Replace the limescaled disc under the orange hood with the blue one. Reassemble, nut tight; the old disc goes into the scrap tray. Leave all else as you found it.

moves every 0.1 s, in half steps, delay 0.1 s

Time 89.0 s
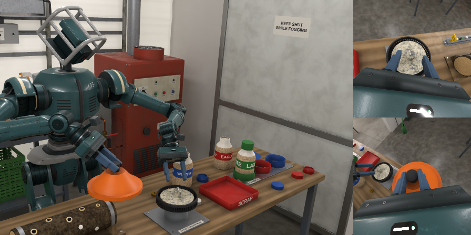C517 R463624509580560491489500401028e346610522 L509664568522569431405500469055e504629681

hold
hold
L501506496499500498491
L503516489
L505532482
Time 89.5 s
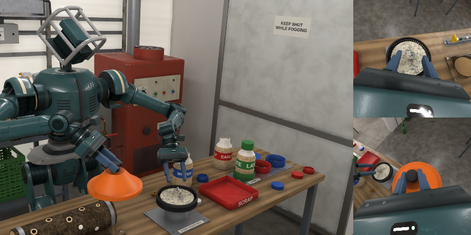C517 R463624509580560491489500401028e346610522 L509665568523569431405501469049e504629681

L508540477
L508540477
L506536484
L502526491
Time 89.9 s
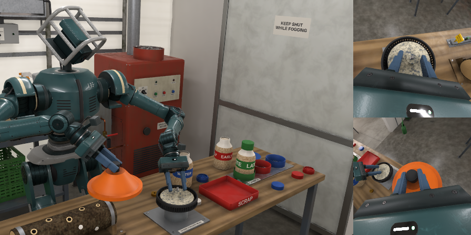C517 R463624509580560491489500401028e346610522 L511673563523569431405501469046e503633677

L501514496
L502506499
L500502500
hold
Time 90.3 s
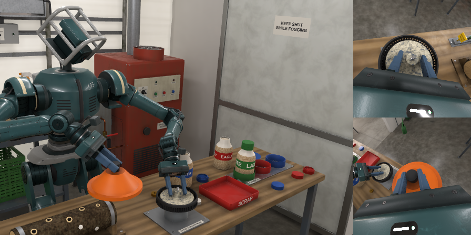C517 R463624509580560491489500401028e346610522 L511676562523569431405501470046e502635675

L500500500499500502460
L500500500499500502460
L501500502500500500460
hold
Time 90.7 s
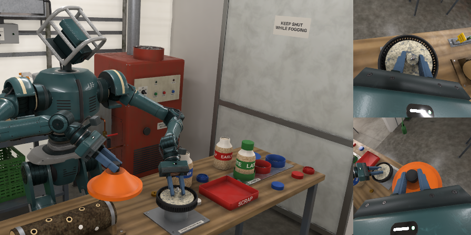C517 R463624509580560491489500401028e346610522 L511676562522568430405500470030e502635676

L500500500
hold
L500498500
L500490500
L500478500
L500460500
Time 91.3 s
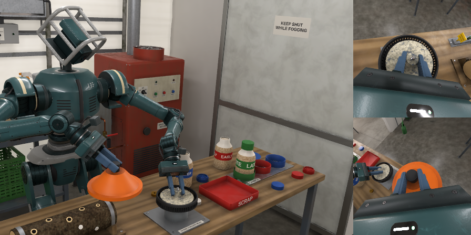C517 R463624509580560491489500401028e346610522 L511676562522569431405500470029e502635676

L500448500
L503442503
L509446510
L531466528500496500500e509474524
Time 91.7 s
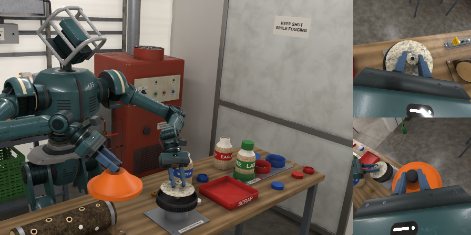C517 R463624509580560491489500401028e346610522 L511666562522568431405500470029e503631676

L553490545500492500500e506476542
L570510560500488500500e502480556
L579522568500488500500
L584528571500488500500
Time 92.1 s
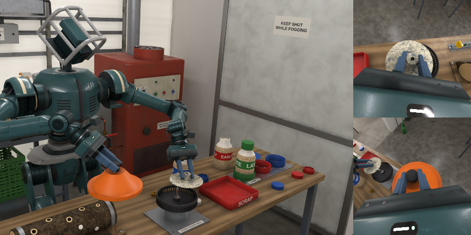C517 R463624509580560491489500401028e346610522 L521662571526569432407500464029e505626684

L586528570500486500500
L586530570500486500500
L586530572499486498500
L586530572499486498500
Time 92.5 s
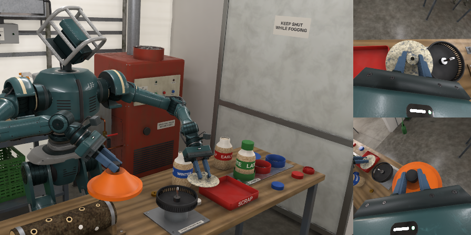C517 R463624509580560491489500401028e346610522 L540668586532569435410500456029e503624695

L584530571500486500500
L583530569500488500500
L578530566500488500500
L567534557500486500500
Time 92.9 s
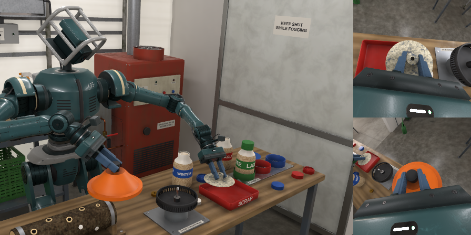C517 R463624509580560491489500401028e346610522 L558675602538568438415500447029e502622701

L551536543500488500500
L530530524502492499500
L514520512502494499500e501500496
L504510505
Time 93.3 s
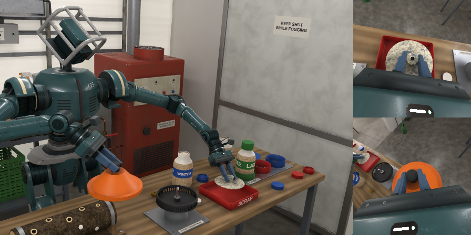C517 R463624509580560491489500401028e346610522 L569682611543569441420500441029e501624701

hold
L500500500
hold
hold
L500504500
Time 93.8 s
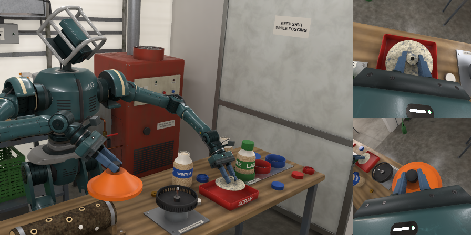C517 R463624509580560491489500401028e346610522 L570683612544569442420500440029e501623701

L500512500
L500526500
L500538500
L500544500
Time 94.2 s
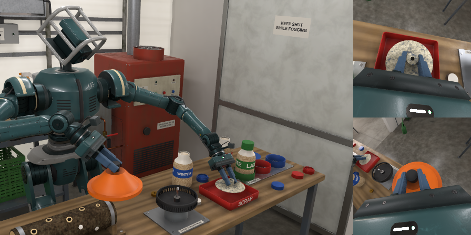C517 R463624509580560491489500401028e346610522 L570686612544569442420500440029e501625700

L500544500
L500536500
L500526500
L500516500
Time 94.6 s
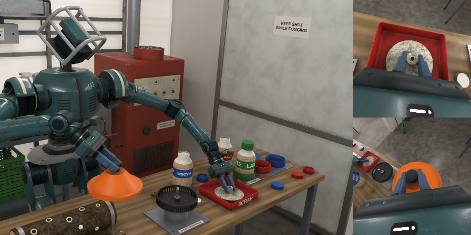C517 R463624509580560491489500401028e346610522 L569695612544569442420500440029e501629697

L500510500498498501517
hold
hold
L500498500
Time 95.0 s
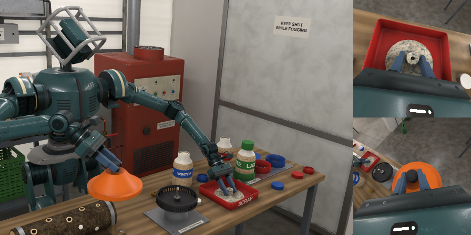C517 R463624509580560491489500401028e346610522 L569698612544568442421500439040e501630697

hold
hold
hold
L500488500
L498476501
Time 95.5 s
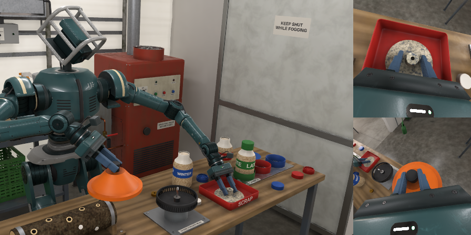C517 R463624509580560491489500401028e346610522 L569697612544568442421500439046e501630697

L499456504
L498440509502498499514
L495428525502492499500
L492426542500486500500
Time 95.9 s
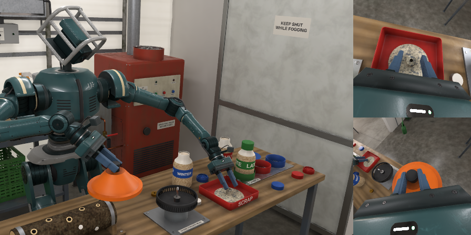C517 R463624509580560491489500401028e346610522 L569689613545569443421500438049e501626700

L491432559500482500500
L490436570500478500500
L487434575500476500500
L487434575501476502500
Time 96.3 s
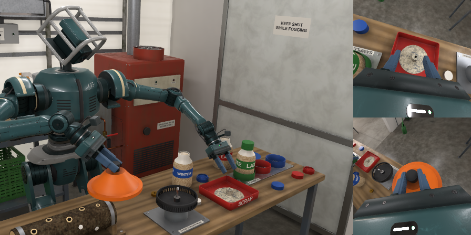C517 R463624509580560491489500401028e346610522 L568674625553568449430501428060e498615713

L488436572501476502500
L488444566500478500500
L492458550500484500500
L495474531500490500500
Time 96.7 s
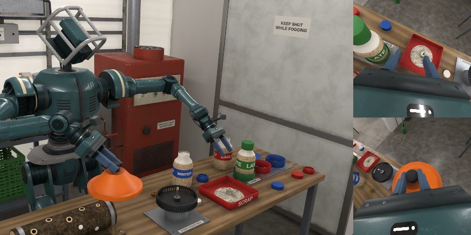C517 R463624509580560491489500401028e346610522 L565660640561568459444501417060e492602724

L498488513
hold
L501500502
hold
hold
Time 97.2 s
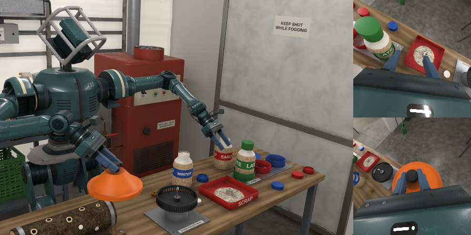C517 R463624509580560491489500401028e346610522 L564656644562568462448501415060e490599726

B499501500
B498504500
B497509500
B495513500
B494516500
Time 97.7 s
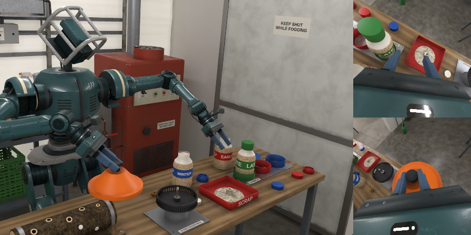C517 R463624510580559491489500401028e347610524 L565656646562568462448501415060e491599728

B492518500
L500500500 B491521500
B490525501
B489528501
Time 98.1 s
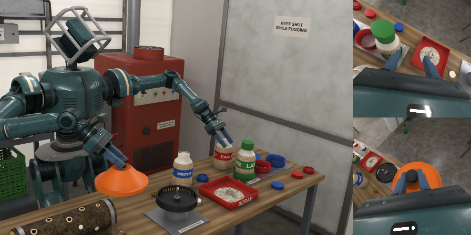C517 R467624518580560491489500401028e351610531 L569656654562568462448501415060e494599735

B488530500
B487532500
B486534500
B486536501
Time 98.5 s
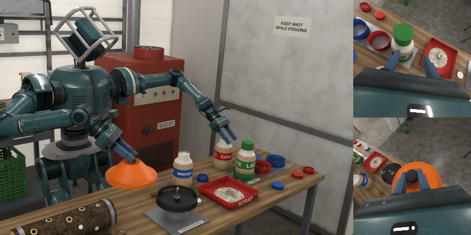C517 R474624530580560491489500401028e357610544 L575656666562568462448501415060e501599747

B485537500
B484538500
B484539500
B484540501
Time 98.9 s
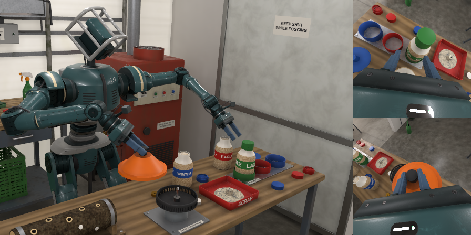C517 R480624544580560491489500401028e365610559 L582656680562568462448501415060e508599763

B484539501
B484539501
B485539500
B485538500
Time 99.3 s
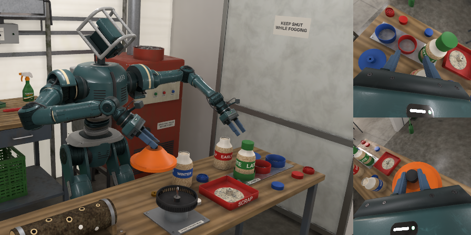C517 R490624562580560492490500401028e373610575 L591656699563568462448501415060e516599780

B485536500
B486535501
B487533501
B487531500
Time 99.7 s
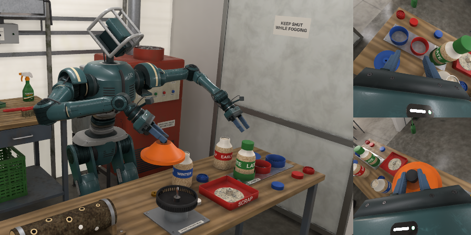C517 R497624576580560492490500401028e381610590 L598656712563568462448501415060e524599795

B488529500
B489527500
B491524500
B492520500
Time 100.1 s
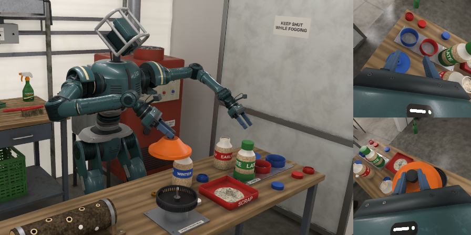C517 R504624590580560492490500401028e387610603 L604656726563568462448501415060e530599807

B493517500
B494514500
B496511500
B497507501
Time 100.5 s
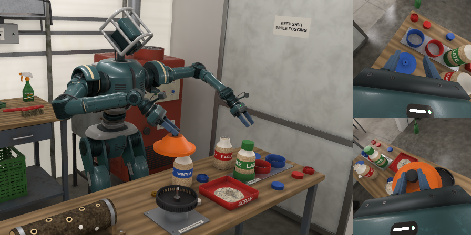C517 R507624597580560492490500401028e391610610 L608656734563568462448501415060e533599815

R499500498 B498504500
hold
hold
hold
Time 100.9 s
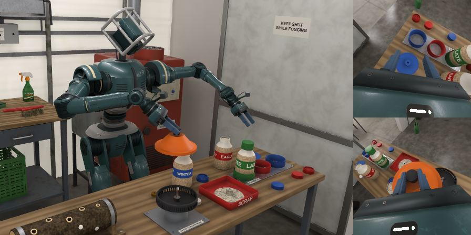C517 R508624599580560492490500401028e392610612 L609656736563568462448501415060e534599817

L500516500
L500538500
L501568498
L501592498
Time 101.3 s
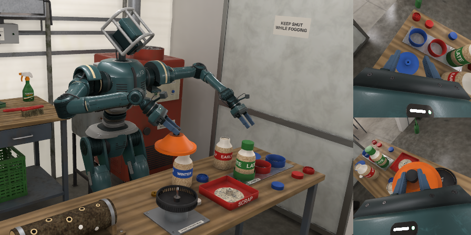C517 R508624599580560492490500401028e392610612 L609660736563568463448501415060e535600816

L501602498
L501596498498500501500
L501570498
L500542500
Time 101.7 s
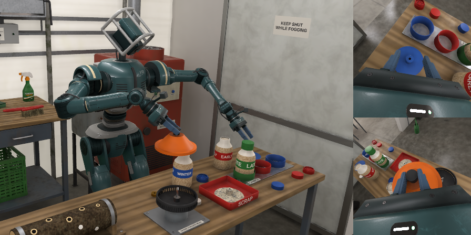C517 R508624599580560492490500401028e392610612 L609680735562568462448500415060e538608812

L498520501
L500508500
L500502500
L500500500
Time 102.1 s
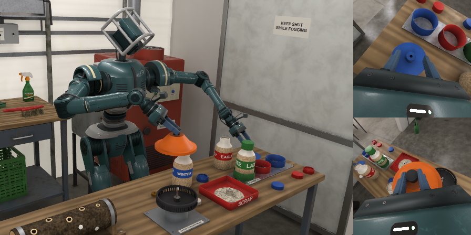C517 R508624599580560492490500401028e392610612 L609686735562568462448500415060e539611810

hold
L500500500
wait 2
L503508497500500500486
L507518496
L512532492
L516540489
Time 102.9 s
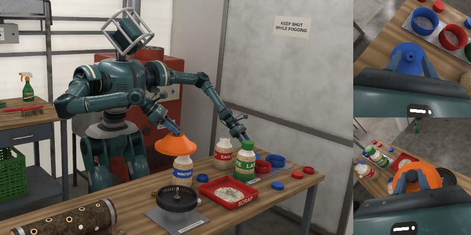C517 R508624599580560492490500401028e392610612 L610688735562568462448500415048e539612809

L514540490
L510534493500498500500
L507524496
L504514499
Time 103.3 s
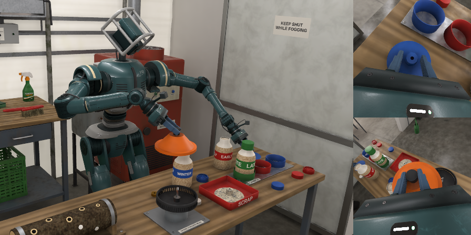C517 R508624599580560492490500401028e392610612 L613696733562568462448500415046e541619805

L502506499
hold
hold
L500498500500500500460
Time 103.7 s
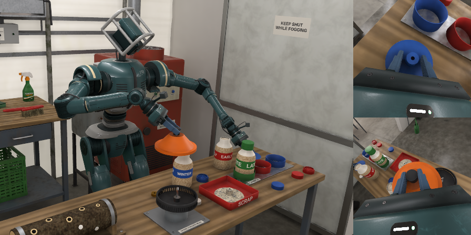C517 R508624599580560492490500401028e392610612 L613698732563568462448500414046e541621804

L500500500500500500460
L500500500500500500460
L500500500500500500466
hold
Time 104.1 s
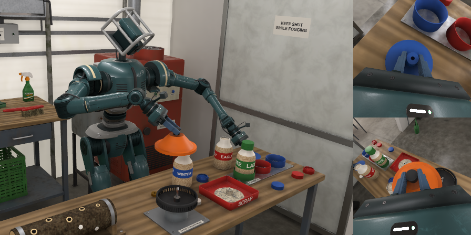C517 R508624599580560492490500401028e392610612 L613698732563568462448500414029e541621804

hold
L500498500
L500486500
L499470498
L493446492500504500500
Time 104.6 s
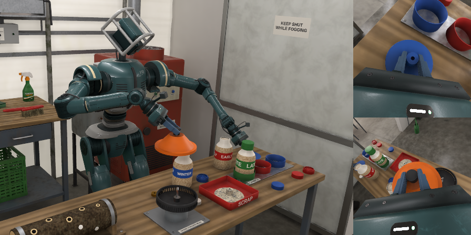C517 R508624599580560492490500401028e392610612 L613698732562568462448500414028e541620805

L487430483500508500500
L473420466500512500500
L463420451500516500500
L457418440500518500500
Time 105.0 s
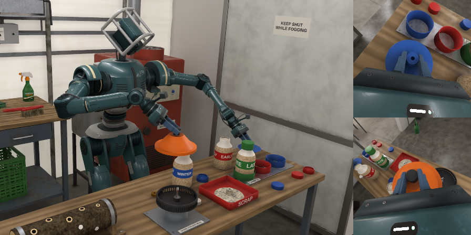C517 R508624599580560492490500401028e392610612 L610684728561568459444500417028e540613808

L454418436500520500500
L452418435500520500500
L452418435500520500500
L452420437500520500500
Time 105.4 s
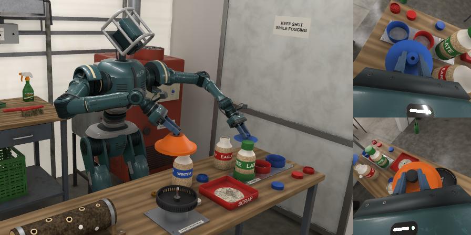C517 R508624599580560492490500401028e392610612 L601666715554568451433500425028e541610808

L454422436500520500500
L454428436500520500500e515502475
L451438431500520500500
L445458425500520500500
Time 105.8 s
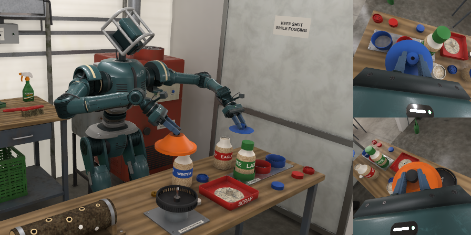C517 R508624599580560492490500401028e392610612 L591650701547569444423500436028e543611804

L438478416500520500500
L434490409498520501500
L431496408498520501500
L434498409499520498500
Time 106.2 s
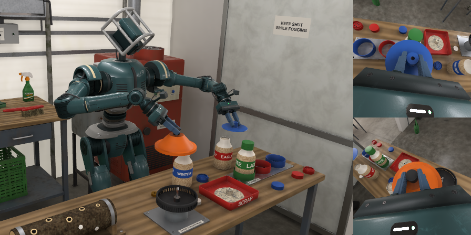C517 R508624599580560492490500401028e392609612 L580644686539569439416500447028e548616791

L434500411500520500500e514516419
L437500412500520500500
L442500421500518500500
L455500440498514501500
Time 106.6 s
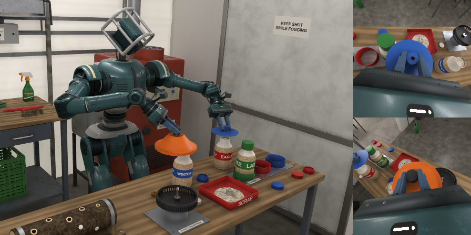C517 R508624599580560492490500401028e392609612 L564643664528569433408500461028e551620774

L470498461498508501500
L484500482500504500500
hold
hold
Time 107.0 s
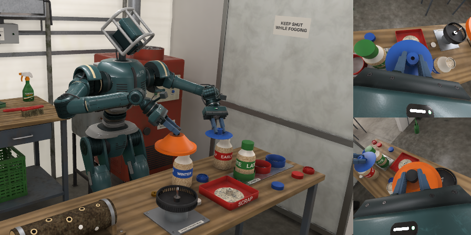C517 R508624599580560492490500401028e392609612 L557643654523569431405500468028e551622765

hold
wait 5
B501497500
B503493500
B504489500
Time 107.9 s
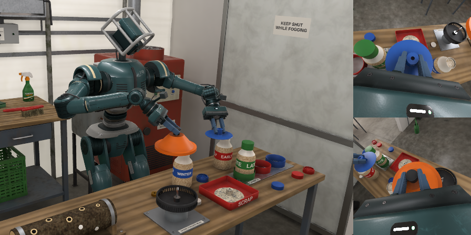C517 R508624599580560492490500401028e392609612 L557643654523569431405500468028e551622765

L499500498 B506486500
B507483500
B508480500
B509476500
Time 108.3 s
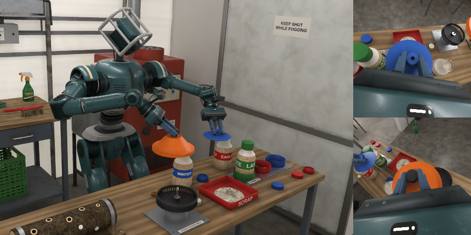C517 R506624594580560492490500401028e389609606 L554643648523569431405500468028e548622759

B511473500
B512471501
B513470501
B513467500
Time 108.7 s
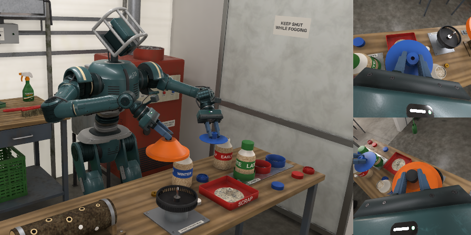C517 R500624583580560492490500401028e384609596 L549644638523569431405500468028e543622749

B514465500
B515463500
B515462500
B515461500
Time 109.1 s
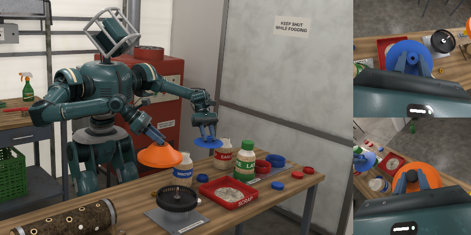C517 R493624568580560492490500401028e377609581 L542643623523569431405500468028e536622734

B516461501
B516461501
B516461500
B516461500
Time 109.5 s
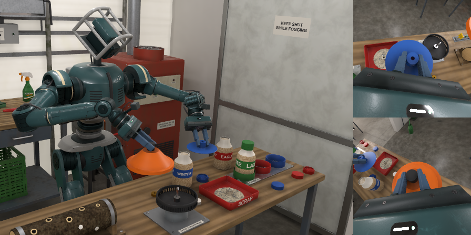C517 R486624552580560492490500400028e369609565 L534643607523569431405500468028e527622718

B515462500
B515463500
B514465500
B514466501
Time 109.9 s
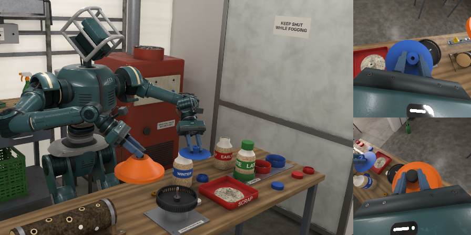C517 R479624538580560492490500401028e361609549 L527644593523569431405500468028e520622702

B513467501
B512470500
B511473500
B510476500
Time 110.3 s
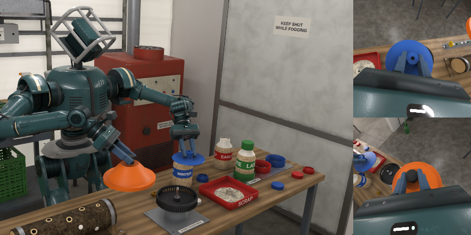C517 R471624523580560492490500400028e355609535 L519644578523569431405500468028e513622689

B509478500
B508481500
B506485500
B504489500
